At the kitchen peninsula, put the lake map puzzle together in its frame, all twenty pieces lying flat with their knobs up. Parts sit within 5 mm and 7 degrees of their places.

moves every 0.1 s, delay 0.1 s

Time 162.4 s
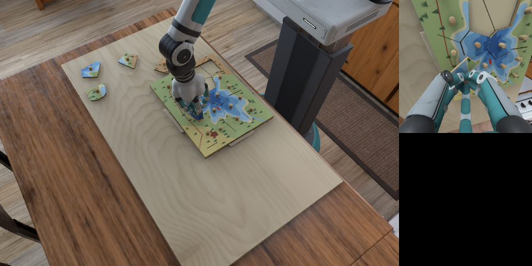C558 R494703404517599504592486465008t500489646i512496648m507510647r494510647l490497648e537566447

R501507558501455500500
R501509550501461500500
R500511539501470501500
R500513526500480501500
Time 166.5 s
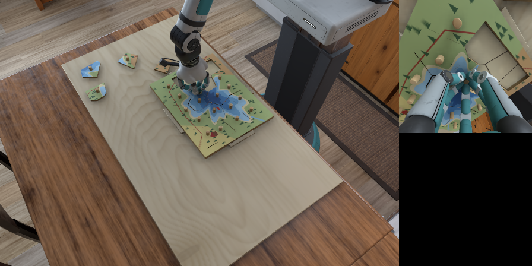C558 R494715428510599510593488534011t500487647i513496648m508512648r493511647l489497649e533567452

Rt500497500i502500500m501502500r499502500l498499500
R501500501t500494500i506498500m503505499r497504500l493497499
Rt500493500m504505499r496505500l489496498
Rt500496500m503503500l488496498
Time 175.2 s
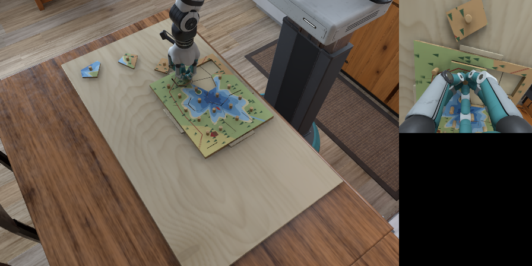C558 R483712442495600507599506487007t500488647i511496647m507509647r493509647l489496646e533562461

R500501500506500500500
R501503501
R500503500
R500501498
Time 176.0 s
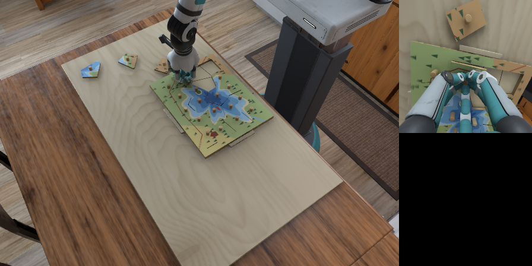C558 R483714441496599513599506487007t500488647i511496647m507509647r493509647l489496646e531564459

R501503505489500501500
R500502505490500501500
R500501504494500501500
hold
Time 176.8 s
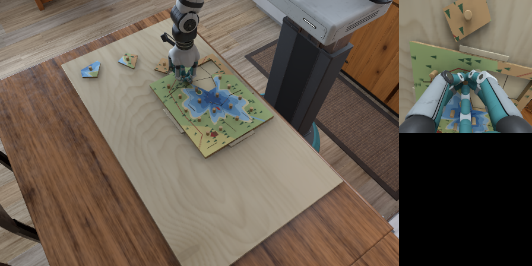C558 R483715442494600498599506486007t500488647i511496646m507509647r493509647l489496646e530563463

Rt500502499i498501499m499498499r501498499l502501499
Rt500499500i501500500m500501500r500501500l499500500
hold
Rt500499500i501500500m500501500r500500499
Rm501501500r499501500l499500500
Rt500497500i503499500m502502500r498502500l497499500
Rt500493499i506498499m505506499r496506499l493498499
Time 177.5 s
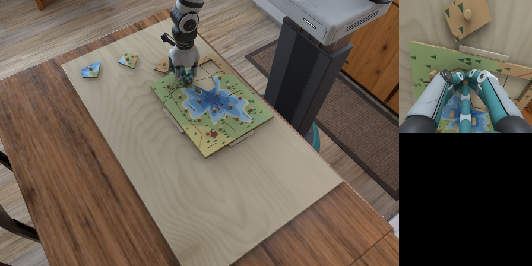C558 R483715442494600498599506486012t500486647i513496647m508511647r492511647l487496647e530563463

Ri506498500m504505500r497505500l495498500
Rt500496500
Rm501501500
R500496501
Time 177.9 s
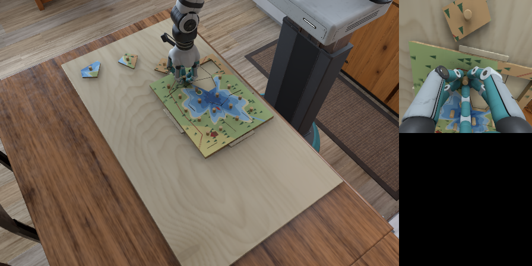C558 R483716442494600498599506486024t500480646i518494647m512516647r489516647l482494646e530563463

R500492501
R500486502500501500500
R497482505500505500500
R488480514500515499500
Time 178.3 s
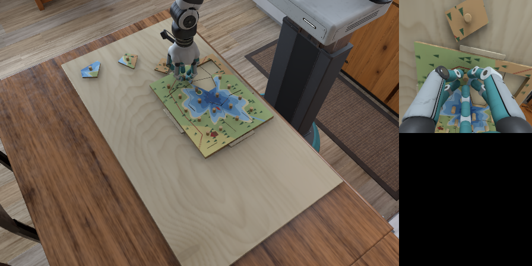C558 R482711442494600498599506484024t500480647i519494647m512516646r489516647l482494647e532561464

R478481523500526498500
R469489532500537497500
R466499535500542496500
R469511532500538497500
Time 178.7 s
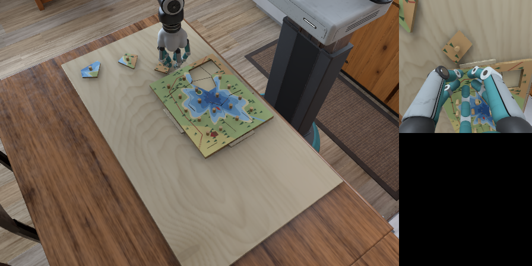C558 R472705453497600500582502443024t500480647i519494647m512516646r489516647l482494647e532559470

R476518525500529498500
R488520515500517499500
R496517506500507500500
R500512501
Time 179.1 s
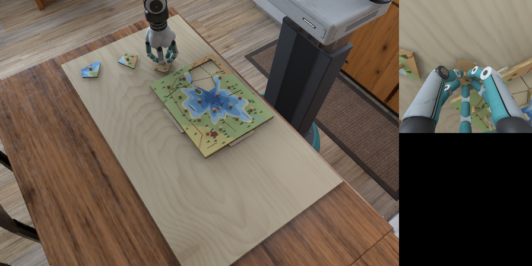C558 R463713462501600500556500417024t500480647i519494647m512516646r489516647l482494647e522567475

R501507500
R501504500
hold
hold
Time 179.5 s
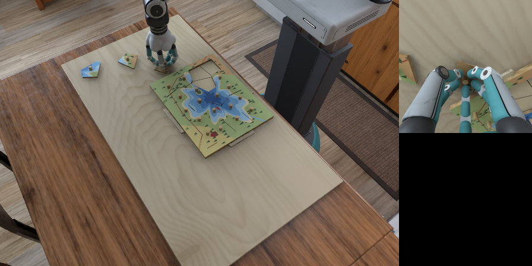C558 R463717462500600500555500417024t500480647i519494647m512516646r489516647l482494647e520570475

Rt500501500i499500500r500499500
Rt500504500i496501500m498498500r502497500l504501500
R501500501t500505500i495502500m497497500r503496500l505502500
Rt500505500i495502500r503496500l505502500
Rt500505500i494502500m497496500r503495500l505502500
Rt500505500i494502500m497496500r503495500l505502500
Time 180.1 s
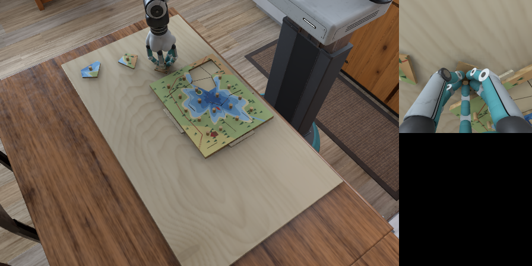C558 R463717462500600500555500417015t500485647i514495647m509513646r491512647l486495647e520570475

Rt500505500i494502500r503495500l505502500
Ri498500499m497496500r501499499l501500499
R501500500t500503498i495502497m498497498r503496497l504501497
Rt500506496i490503494m496494495r506492494l509503494
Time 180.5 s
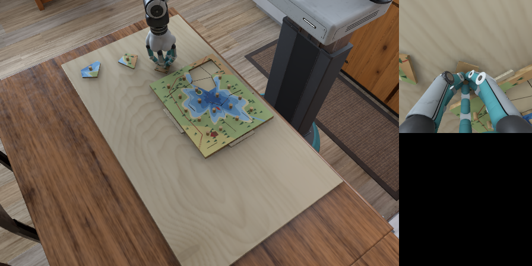C558 R463717462500600500555500417010t500488648i512496649m508511647r492511648l488496648e520570475

R500499500t500508495i488504493m494492494r508490493l512504494
R500496500t500507496r507490494
R501492501
R502487501500501500500l510503494
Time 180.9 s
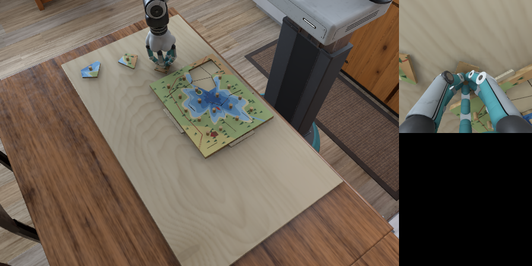C558 R463716462500600500555500417008t500489647i511497647m507510646r493510647l489497647e520569475

R505482500500505500500
R512479499500516500500
R520480498500527500500
R526483498500535500500
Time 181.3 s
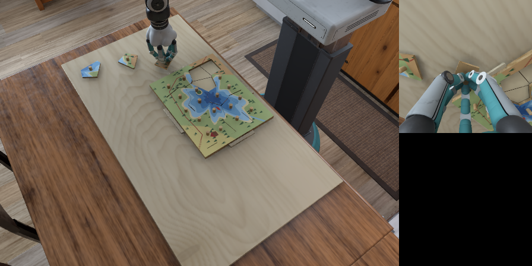C558 R465709462500600500545500411008t500489647i511497647m507510646r493510647l489496647e525565475

R528487497500539500500
R529491497500540500500
R529494498500541499500
R529495498499541499500
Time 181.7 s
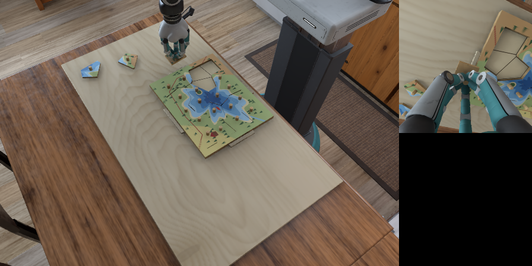C558 R477704460499600500490500400008t500489647i511497647m507510646r493510647l489496647e533557475

R529497497499541500500
R529499497500541500500
R529500498500541499500
R529502498500541500500
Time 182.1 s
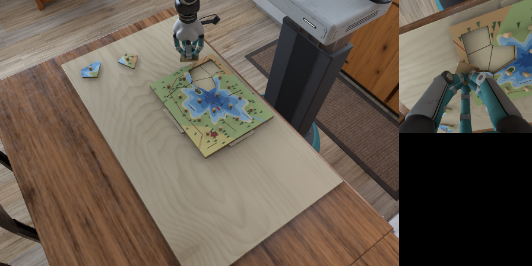C558 R491703459500600500428500431008t500489647i511497647m507510646r493510647l489496647e541552474

R529505498500540500500
R527508498499537500500
R523511498499532500500
R516514499500523499500l509504495
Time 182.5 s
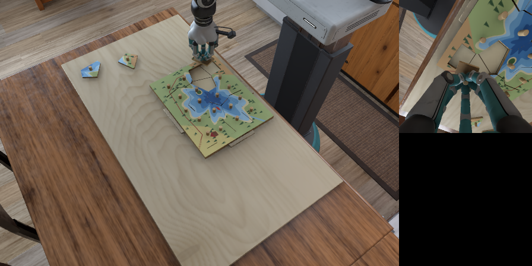C558 R502705457499600500403499476008t500489647i511497647m507510646r493510647l489496647e543550473

R510516500500514499500
R504512501
R502507501
R500503501
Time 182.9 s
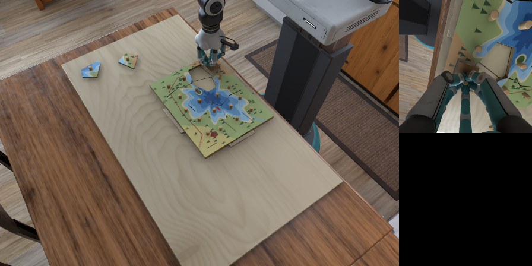C558 R507711457500600500400500499008t500489647i511497647m507510646r493510647l489497647e540553470

R501501501
R501500501
hold
hold
R500499502499500496500
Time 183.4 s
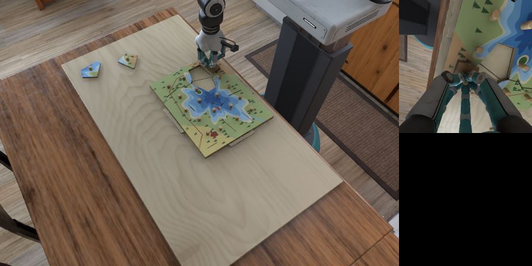C558 R507712457500600500400500499008t500489647i511497647m507510646r493510647l489497647e539554470

R500498503497499492500
R500497503497499490500
R499497502497499490500
R500500501498499494500
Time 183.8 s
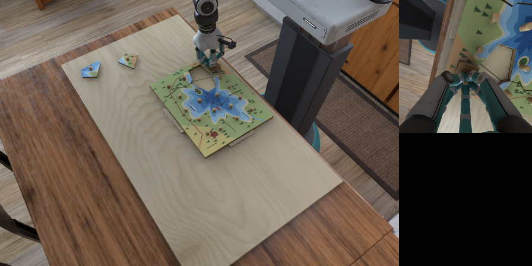C558 R507712457510599497401510498008t500489647i511497647m507510646r493510647l489497647e537555472

R500504501499500498500
R499503501
R497501502
R498501502
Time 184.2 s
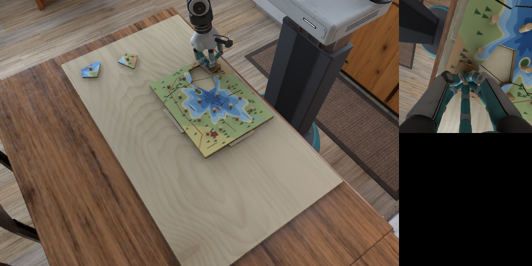C558 R506713457516599495401515497008t500489647i511497647m507510646r493510647l489497647e534557472

R500503501500500501500
R502503500501500506500
R504503500503500509500
R505503500504500510500
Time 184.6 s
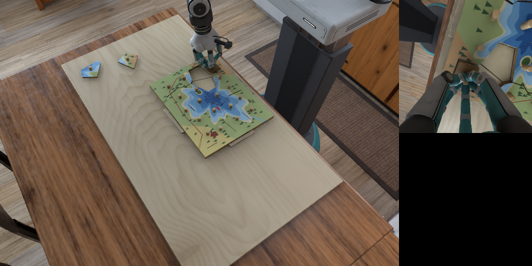C558 R506714457510599497401510498008t500489647i511497647m507510646r493510647l489497647e535557471

R504503500503500510500
R502502500501500506500
R501500501500500502500
hold
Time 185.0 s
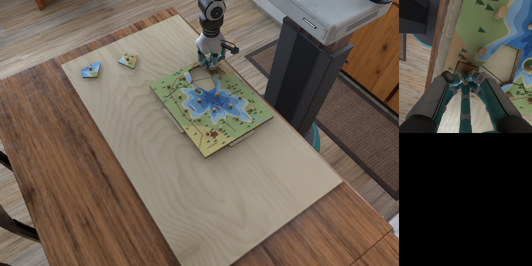C558 R507715457499600500400499498007t500489647i511497647m507510646r493510647l489497647e537556469

hold
R500501501t500505497i491503495m495494495r505493495l507503496
Rt500502500i497501499m498498499r502498499l502501499
R501501502t500499500i501500500m500501500r500501500l499500500
Rm501501500
Rr499500500l499500500
R500501501t500499500i501499500m501501500r499500500
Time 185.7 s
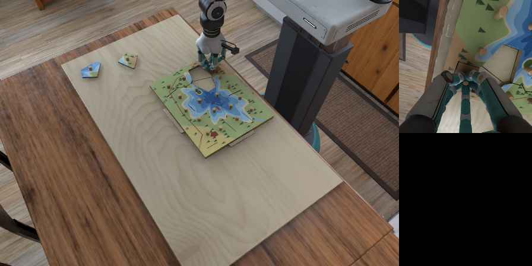C558 R507716457499600500400499498011t500487647i512496647m508512647r492511648l488496647e536556469

Rt500497500i503499500m502502500r498502500l497499500
Rt500493499i508497499m504505500r495506499l493497499
Rt500493499i510497499r494508499l491497499
Rt500494500i509497499m502503500l491497499
R501499501t500496500i503499500r498502500l497499500
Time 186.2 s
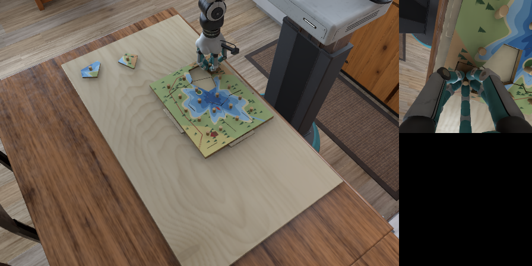C558 R507716457499600500400499498021t500482646i517494646m511515646r489515646l483494646e536556469

R501496501t500497501i502500501r499501501l498499501
R500492501t500502499i496501499m497497498r503496498l504501499
R498486502t500507497i491503496m494493496r506493496l509503496
R492483503500499500500t500501500i499500500m500501500r501499500l501500500
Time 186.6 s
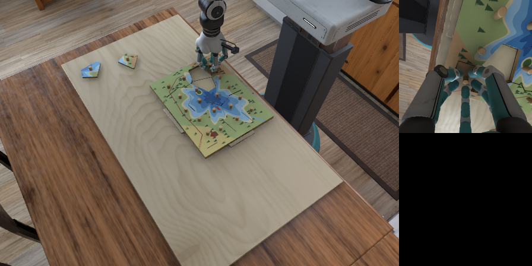C558 R507714457499600500400499498023t500480646i520494646m510515645r488516646l480493646e539554470

R477483504500498500500t500499501i501500501m501501501r500501501l499500501
R463486506500497500500t500496502i504499502m503504502r497504502l495499502
R453490508500496500500t500499501i501500501m501501501r499500501l499500501
R448492509500496500500t500503499i495501498m498496498r503496498l505502498
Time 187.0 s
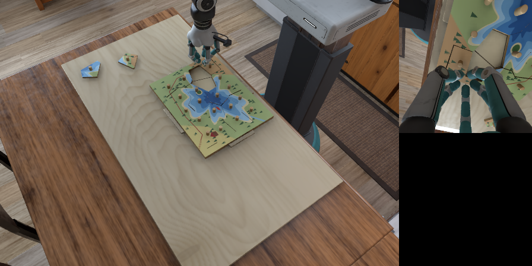C558 R495707459499600500400499494023t500480646i519494646m510515646r489516646l481494646e538554474

R447495509500496500500t500506497i492503496m495493496r505492496l509503496
R447497508500496500500t500500501i501500501m501502501r499501501l499500501
R447498508500496500500
R447499509500496500500t500497502m504505503l495498503
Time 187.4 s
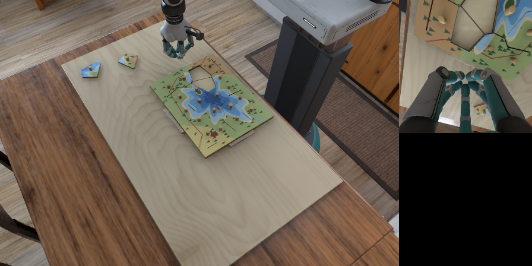C558 R471705462500600500401500488016t500482646i516495645m509512645r491513645l485495645e528561476

R446501509500496501500i502499501
R447502508500496501500
R448504508501496501500
R449507508501496501500
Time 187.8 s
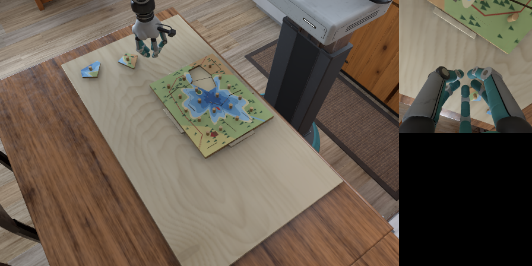C558 R450706466500600500402500482023t500481647i519494647m511516646r488516647l481494647e519570478

R454511507500496500500
R464513506500497500500
R479515503
R492515501
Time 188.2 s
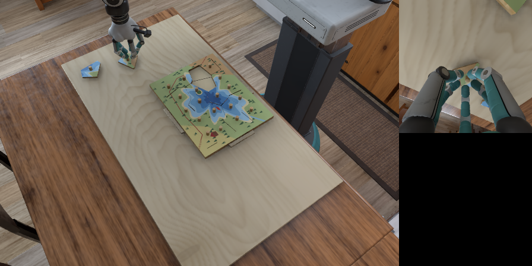C558 R428712469501600501403501477023t500481647i519494647m512516646r488516647l481494647e508588479

R499511501
R501506501
R501503500
hold
